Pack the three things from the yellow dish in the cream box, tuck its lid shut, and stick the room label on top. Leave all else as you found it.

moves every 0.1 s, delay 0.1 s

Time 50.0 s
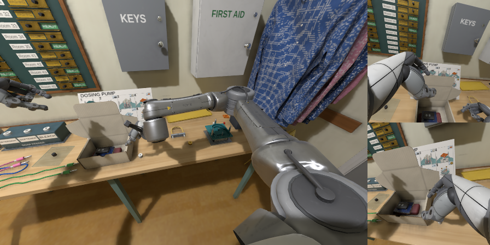C537 R435600352429570494491500600027t514521634i517581636m507547580r489543571e553554359 L382546340557567548547522414026t514479634i516419635m507453580r489457571e353569224 E472537

B492535426
B492534429
B492532434
B493528441
B494523452
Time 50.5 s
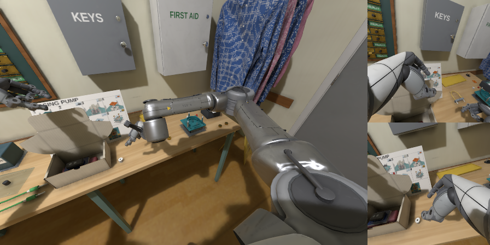C537 R435601352429571494491500600027t514521634i517581636m507547580r489543571e553554359 L382546340557567548547522414026t514479634i516419635m507453580r489457571e353569224 E472537

B495518464
B497511477
B499504490
hold
hold
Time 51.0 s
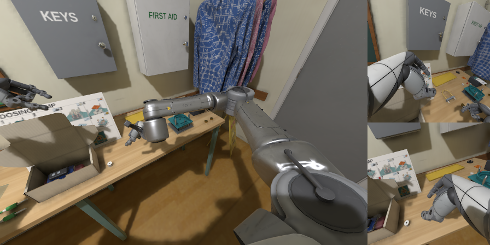C537 R435600352429571494491500600027t514521634i517581636m507547580r489543571e554554360 L382546340557567548547522414026t514479634i516419635m507453580r489457571e353569225 E472537

hold
hold
R501499499 E502500
E517500
E544500
